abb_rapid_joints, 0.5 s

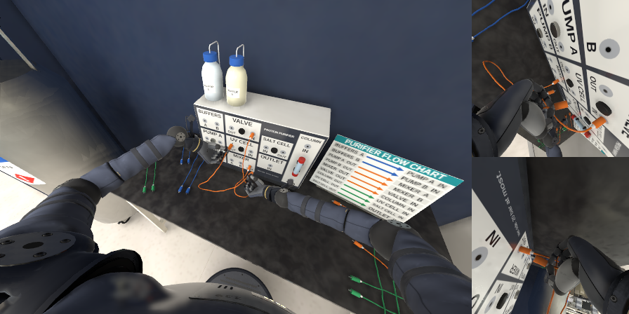R joints 50 21 -96 73 -16 -1 -98, 563 74 116, 55 82 14, -3 18 -98, 0, tips 17 37 107, 19 51 108, 7 45 63, -10 43 56, -22 41 51. L joints 36 50 -44 96 88 -56 117, 565 156 268, 21 -97 -15, -23 -20 95, 0, tips 17 -36 107, 19 -52 108, 6 -45 65, -10 -42 57, -21 -41 52. Torso joints 877. Base. Head 14 49. Camera 126 19 766, 64 16 -75, 24 -97 0
T_ROB_R: MoveAbsJ [49.7,21.3,-96.1,73.0,-16.4,-1.1,-98.1], vmax, fine, tool0;
T_ROB_R: g_MoveTo 0.0;
T_ROB_R: Set_thumb [16.6,36.9,107.0];
T_ROB_R: Set_index [19.1,51.4,108.3];
T_ROB_R: Set_middle [6.8,44.6,63.0];
T_ROB_R: Set_ring [-9.7,42.6,56.2];
T_ROB_R: Set_little [-22.1,41.4,50.9];
T_ROB_L: MoveAbsJ [36.3,50.0,-43.8,96.0,87.7,-55.7,116.8], vmax, fine, tool0;
T_ROB_L: g_MoveTo 0.0;
T_ROB_L: Set_thumb [17.0,-36.0,106.6];
T_ROB_L: Set_index [19.4,-51.9,108.3];
T_ROB_L: Set_middle [6.4,-44.6,64.6];
T_ROB_L: Set_ring [-9.9,-42.1,57.2];
T_ROB_L: Set_little [-21.5,-41.3,52.0];
Set_torso [877.5];
Set_base [0.0,0.0,0.0];
Set_head [13.9,48.9];

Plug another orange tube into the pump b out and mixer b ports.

T_ROB_R: MoveAbsJ [49.8,4.2,-95.1,49.6,-16.6,5.4,-96.6], vmax, fine, tool0;
T_ROB_R: Set_thumb [18.6,46.1,102.0];
T_ROB_R: Set_index [20.8,44.0,103.8];
T_ROB_R: Set_middle [6.8,44.7,62.9];
T_ROB_R: Set_ring [-9.9,43.0,56.6];
T_ROB_R: Set_little [-21.0,41.5,51.1];
T_ROB_L: MoveAbsJ [35.4,44.2,-46.6,73.2,86.5,-57.8,109.4], vmax, fine, tool0;
T_ROB_L: Set_thumb [18.0,-42.6,103.6];
T_ROB_L: Set_index [20.4,-45.9,104.3];
T_ROB_L: Set_middle [6.4,-44.6,63.6];
T_ROB_L: Set_ring [-9.8,-43.1,56.9];
T_ROB_L: Set_little [-21.7,-41.0,51.9];
Set_head [13.8,48.9];
